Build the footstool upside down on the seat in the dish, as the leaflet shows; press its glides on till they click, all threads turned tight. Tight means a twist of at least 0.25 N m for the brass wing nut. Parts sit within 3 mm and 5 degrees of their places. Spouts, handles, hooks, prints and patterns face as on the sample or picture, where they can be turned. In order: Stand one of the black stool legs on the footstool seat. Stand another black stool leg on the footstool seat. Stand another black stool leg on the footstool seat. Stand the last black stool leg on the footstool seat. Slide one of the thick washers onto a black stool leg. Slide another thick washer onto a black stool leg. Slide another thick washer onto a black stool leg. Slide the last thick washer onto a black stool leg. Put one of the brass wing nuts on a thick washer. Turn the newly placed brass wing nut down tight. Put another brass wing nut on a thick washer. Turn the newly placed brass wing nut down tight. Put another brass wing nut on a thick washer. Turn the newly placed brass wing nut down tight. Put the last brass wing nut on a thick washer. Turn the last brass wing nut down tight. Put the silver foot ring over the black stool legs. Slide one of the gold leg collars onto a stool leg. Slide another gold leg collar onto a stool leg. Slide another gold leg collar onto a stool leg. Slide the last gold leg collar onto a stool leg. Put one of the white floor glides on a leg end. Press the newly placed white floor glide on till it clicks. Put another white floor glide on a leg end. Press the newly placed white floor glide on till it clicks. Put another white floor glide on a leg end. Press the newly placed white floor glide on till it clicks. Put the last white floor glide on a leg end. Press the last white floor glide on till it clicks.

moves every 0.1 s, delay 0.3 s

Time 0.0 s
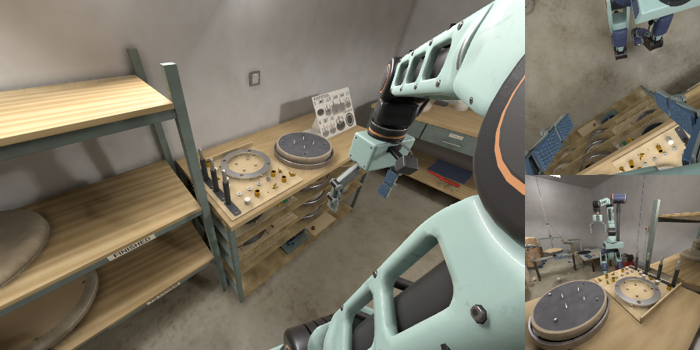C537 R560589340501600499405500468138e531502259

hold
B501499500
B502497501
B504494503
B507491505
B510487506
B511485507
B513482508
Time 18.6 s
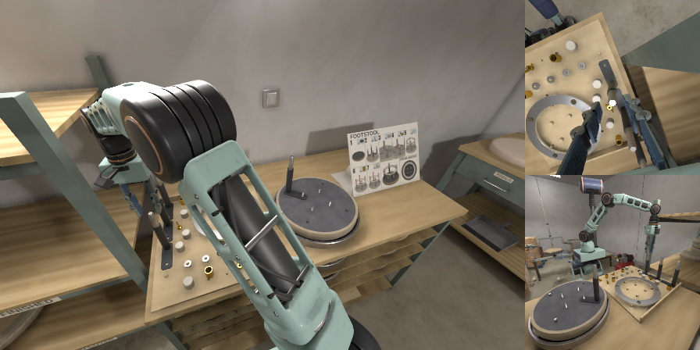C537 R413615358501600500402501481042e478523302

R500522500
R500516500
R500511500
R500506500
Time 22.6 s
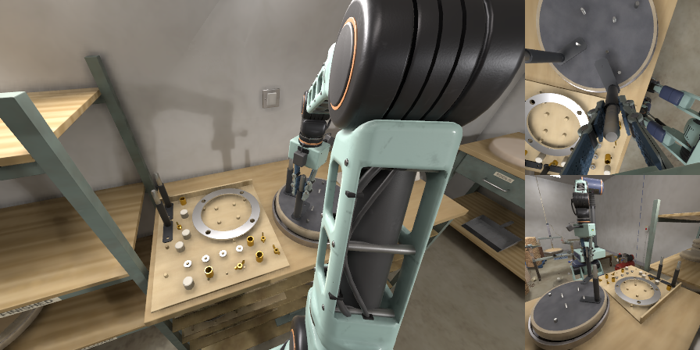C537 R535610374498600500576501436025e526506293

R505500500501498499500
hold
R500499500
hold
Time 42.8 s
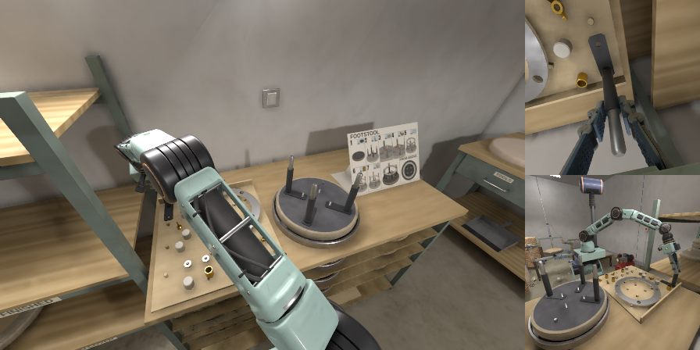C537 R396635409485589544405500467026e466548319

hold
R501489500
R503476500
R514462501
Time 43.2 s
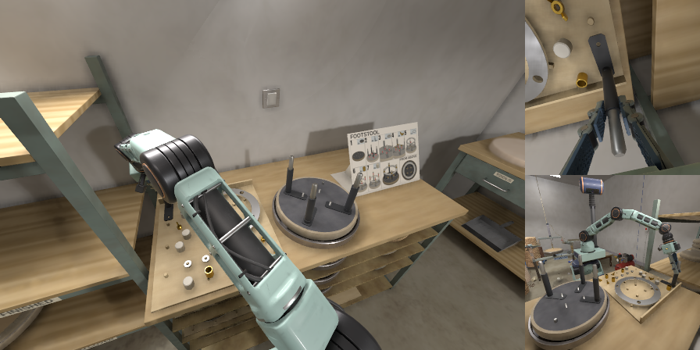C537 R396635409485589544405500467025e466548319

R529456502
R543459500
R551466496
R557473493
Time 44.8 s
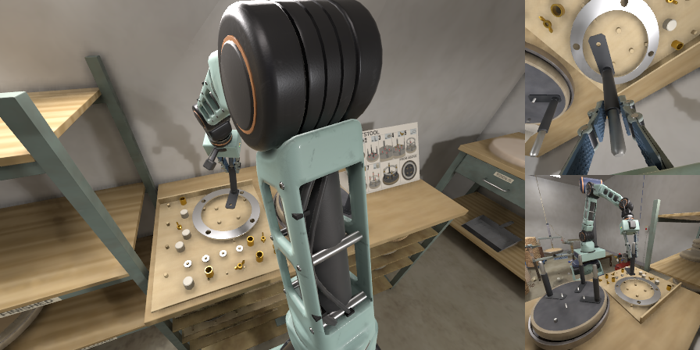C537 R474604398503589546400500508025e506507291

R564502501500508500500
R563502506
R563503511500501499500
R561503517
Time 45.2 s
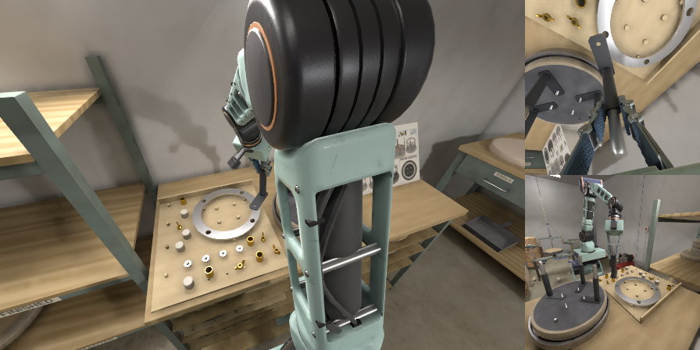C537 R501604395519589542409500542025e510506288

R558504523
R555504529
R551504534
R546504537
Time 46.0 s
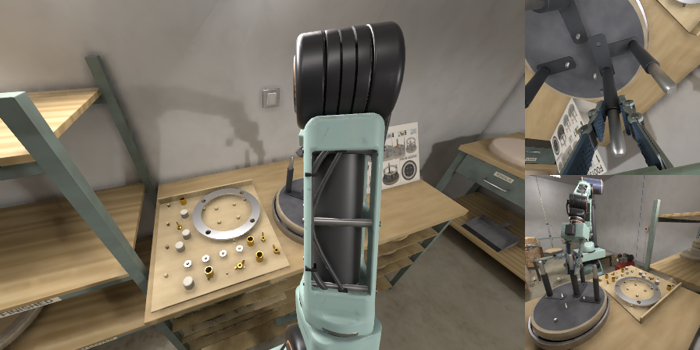C537 R551608414520589540410500544025e520511306

R505504510
R501502505
hold
hold
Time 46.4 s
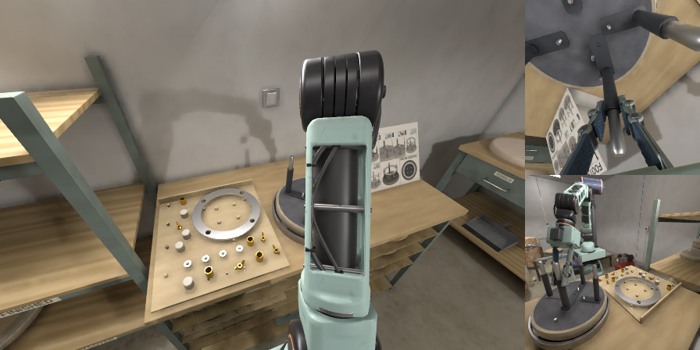C537 R561611426520589541410500544025e524518317

hold
R500499499
hold
R504499501
R510500504
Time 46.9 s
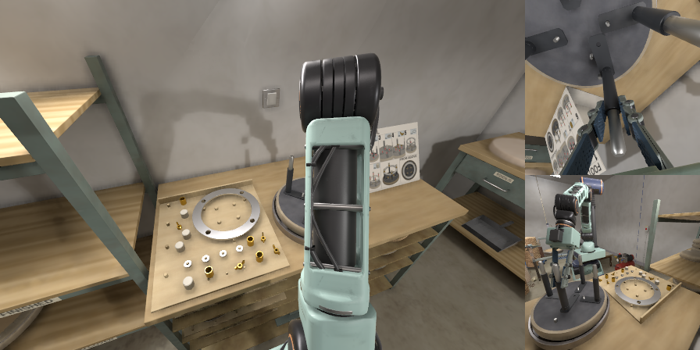C537 R562612427520589541410500544025e524519318

R515501506
R516502507501500499500
R514502506
R511501505
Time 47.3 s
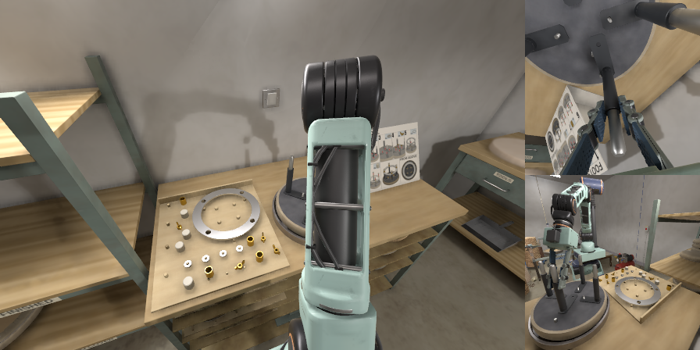C537 R564612428520589541410500544025e525519319

R509501503
R506501502
R503501501
R501503500
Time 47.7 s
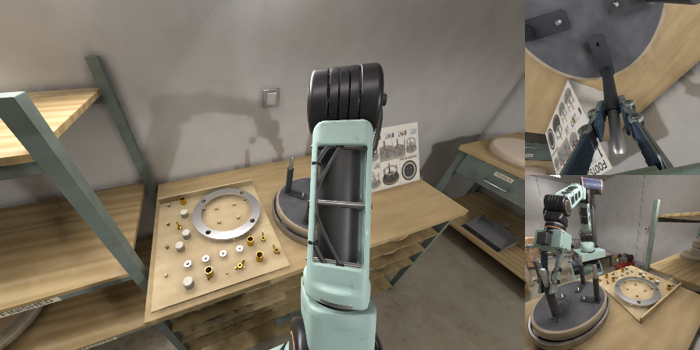C537 R570613430521589541410501544025e528522322

R500505499
R499505499
R499506500
R500508500
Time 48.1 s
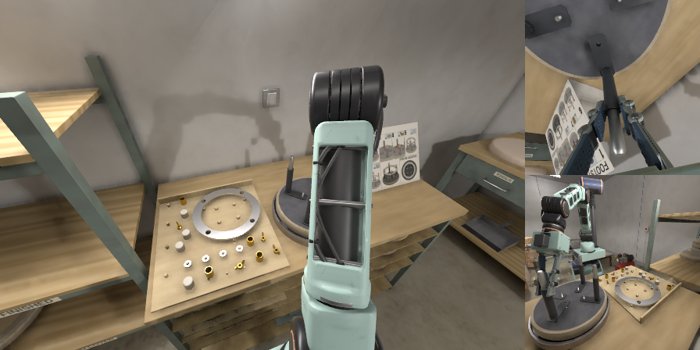C537 R571615431521589541410501544025e529523323

R500509500
R500507499
R500505499
R500503500
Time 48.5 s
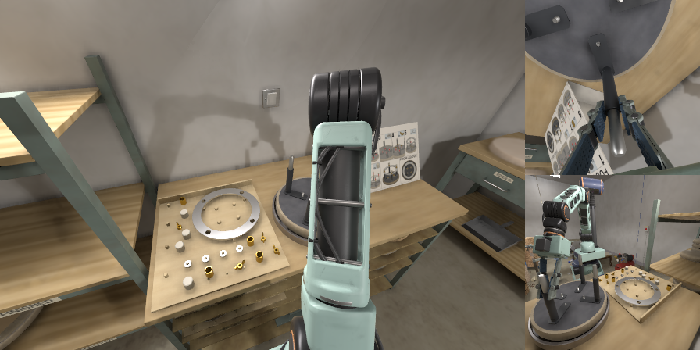C537 R571618431521589541410501544025e529523324

R500501500
hold
hold
R500501499499500500517
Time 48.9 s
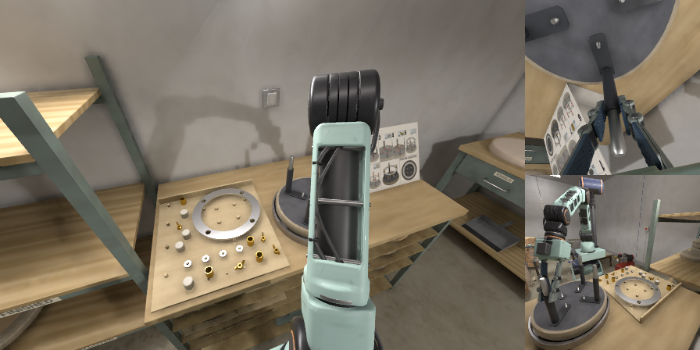C537 R571620431521589541410501544025e529524325

hold
R500501500500500500500
R500500500
hold
hold
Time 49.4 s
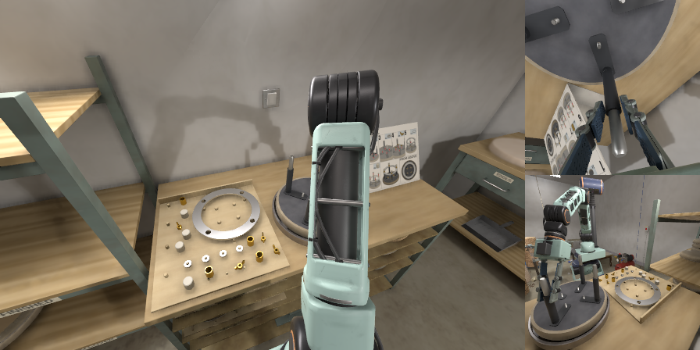C537 R571621431521589541410501544036e529524325

R500494500
R500484500
R499474497
R496469492
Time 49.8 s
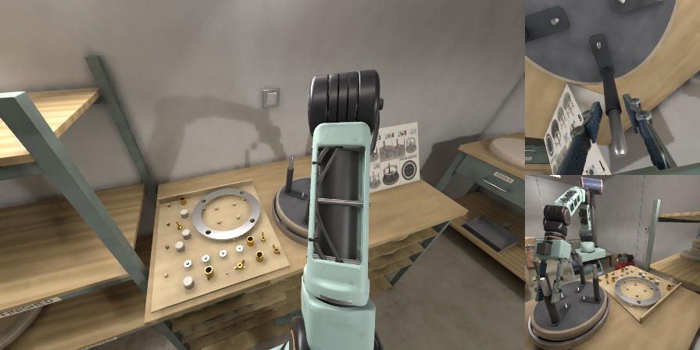C537 R571621431521589541410501544042e529524325

R489472484
R480484472
R469497463
R461508459
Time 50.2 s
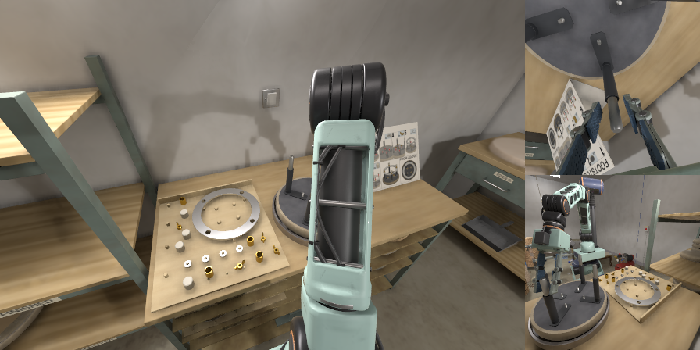C537 R571611429521589541410501544042e528521321

R458517460
R457523462
R457525463
R456526464498500501500
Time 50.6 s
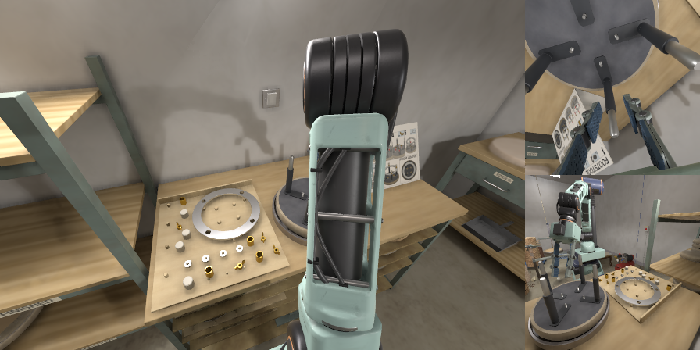C537 R558608415521588542410501544042e522512307

R455527465494498502500
R456527466489495505500
R455528466485493507500
R455527466482493508500
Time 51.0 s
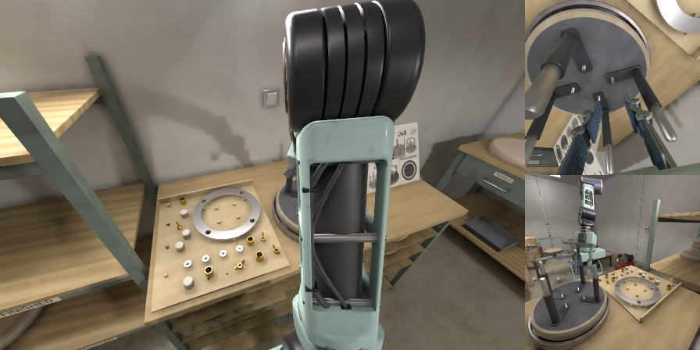C537 R539618398521589541410501544042e515507296

R454527466481492508500
R453527466482492507500
R454525467486494505500
R452523467492497503500
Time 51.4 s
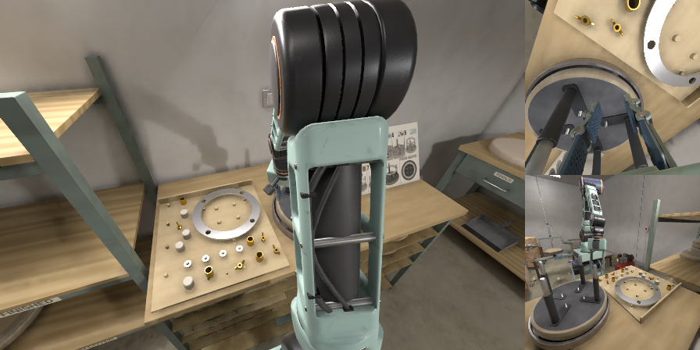C537 R522629385512595528407501537042e513508297

R453522467
R456520469
R464517475
R471515480
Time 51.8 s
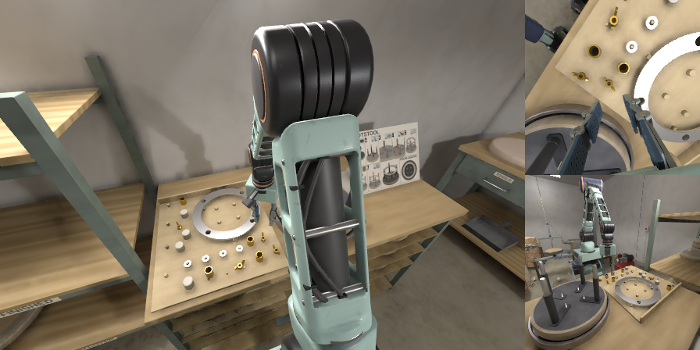C537 R500641369503600506404501528042e509511301

R480512486
R489510492
R496507497
hold
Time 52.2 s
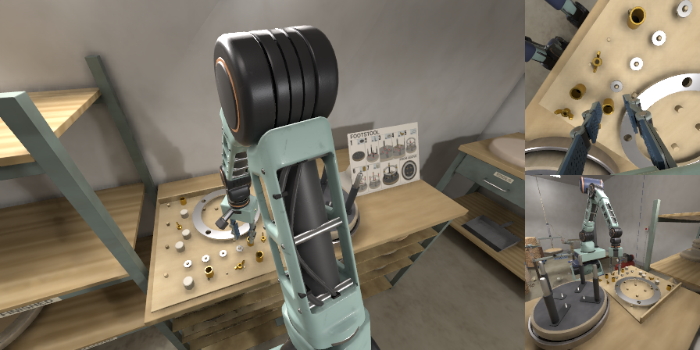C537 R484649357503600506404501528042e502512300

hold
R500500501
hold
R499503500
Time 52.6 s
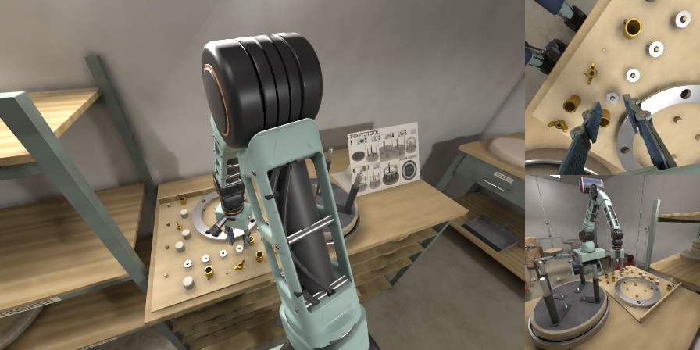C537 R480652355502600505404501528042e500513301

R499509499
R499513499
R500513500
R500510500
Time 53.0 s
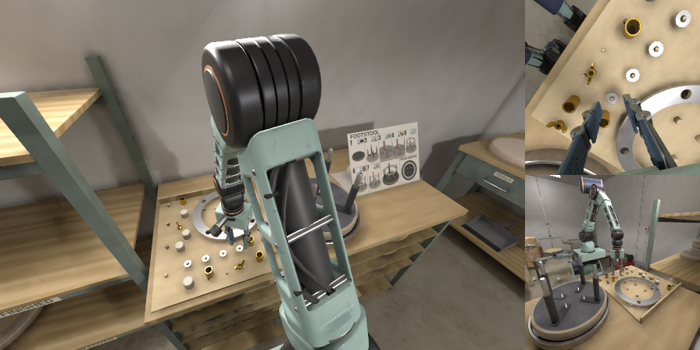C537 R480653355502600505404500528042e499513302

R500508500
R500505500
hold
hold
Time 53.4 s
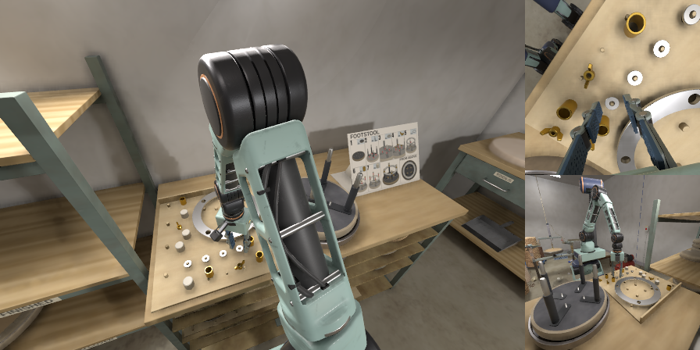C537 R480658355502600505404501528042e497515305

R500500500500500500460
R500500500500500500460
R500500500500500500460
hold
hold
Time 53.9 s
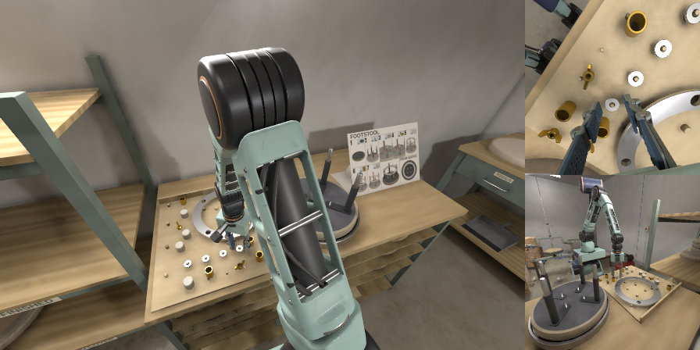C537 R480659355502600505404501528040e497516306

hold
hold
hold
R501489501
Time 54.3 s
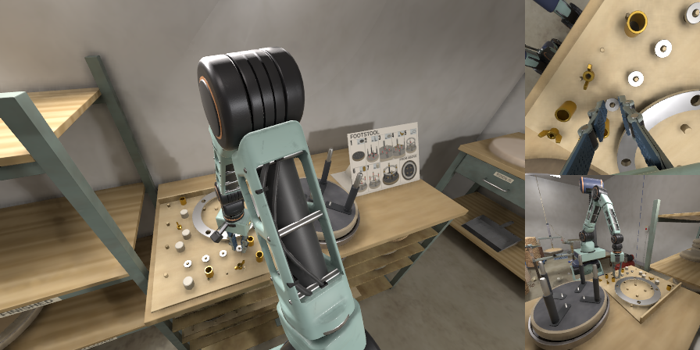C537 R480659355502600505404501528024e497516306

R504479502
R514472508
R527471516
R538475525
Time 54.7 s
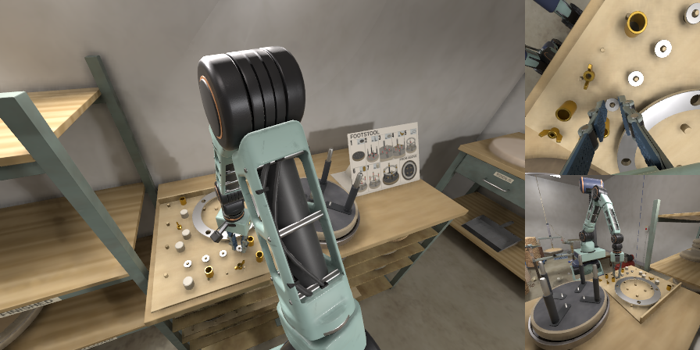C537 R480659355502600505404501528024e497515305

R545482530
R547488534500500500500
R546491535
R546492536
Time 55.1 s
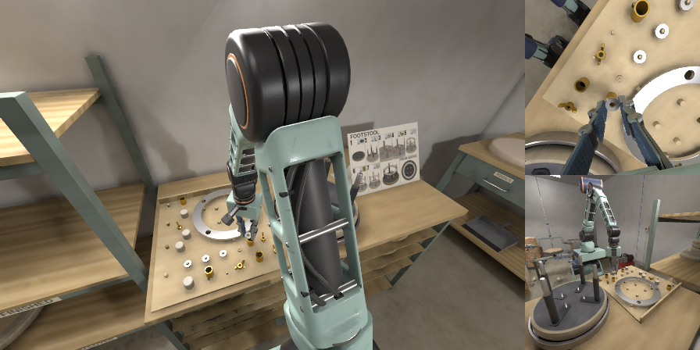C537 R488647360502600505404500528024e506511301

R547492538
R547493538
R546494538
R547494538
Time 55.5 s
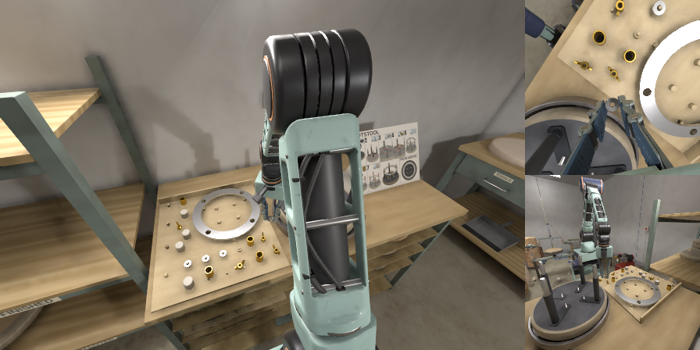C537 R511641377501600505404500527024e513513307

R546494537
R548494536
R547496535
R545497532
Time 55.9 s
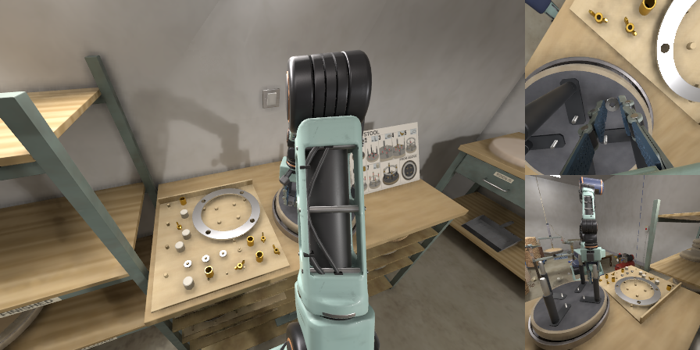C537 R529638391501600504404500528024e520518318

R540498528
R533499522
R526501517
R517503511
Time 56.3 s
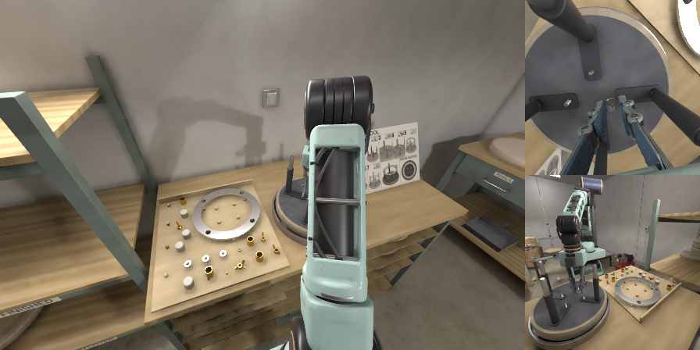C537 R552636408501600504404500528024e529528329

R510503506
R504502502
hold
hold
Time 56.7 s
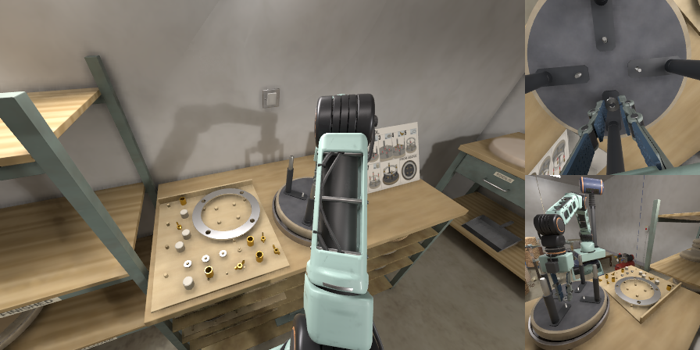C537 R563637416501600505404500528024e535535335

hold
R500502500
R499505500500500499500
R499506500
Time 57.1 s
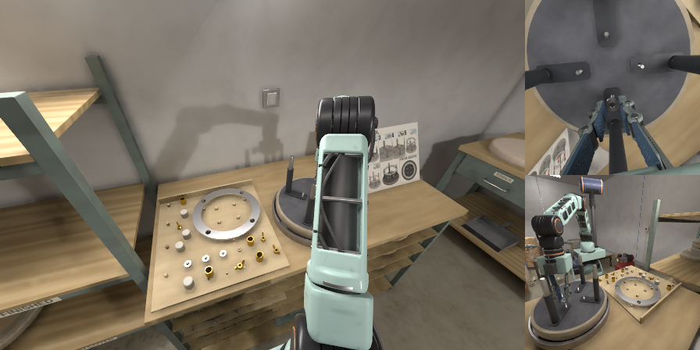C537 R564637416501600505404500528024e536535335

R500506500
R500506500
R500506500
R500505500
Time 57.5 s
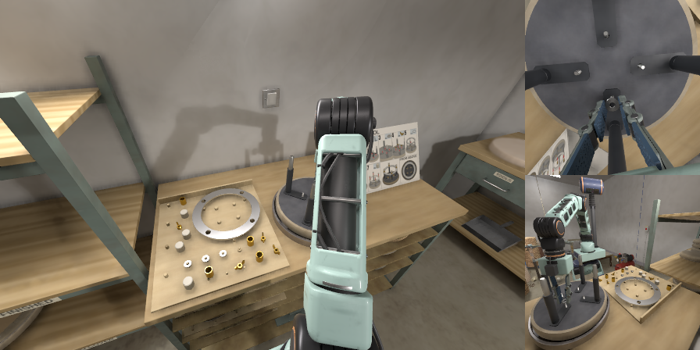C537 R564638416502600505404501528024e535536335

R500505500
R500507500
R500508500
R500506500
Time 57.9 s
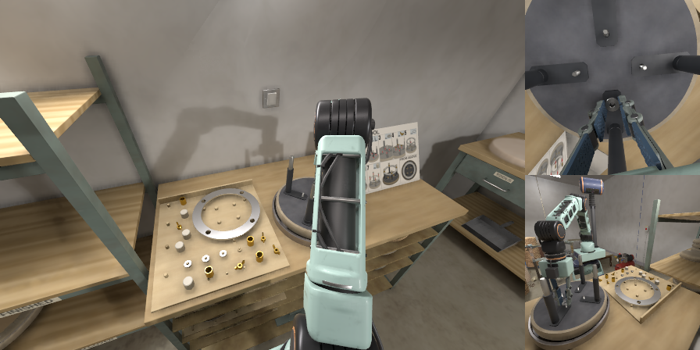C537 R564641416502600505404501528024e535537336

R500504500
R500503500
R500503500
R500502500
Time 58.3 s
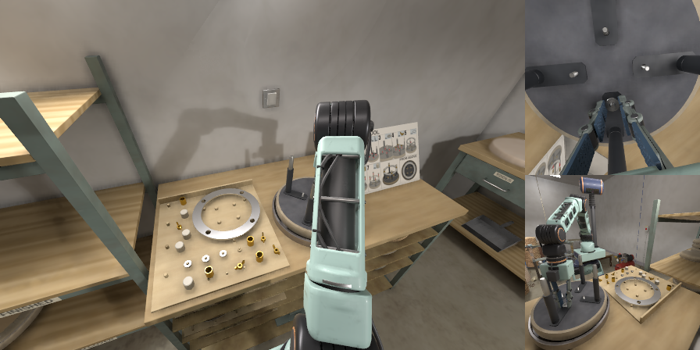C537 R564644416502600505404501528024e535538337

hold
hold
R500500500500500500512
hold
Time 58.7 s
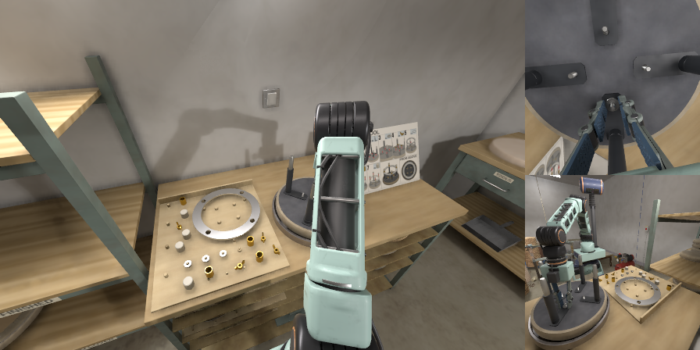C537 R564645416502600505404501528024e535538337

hold
hold
R500498500
R500489500
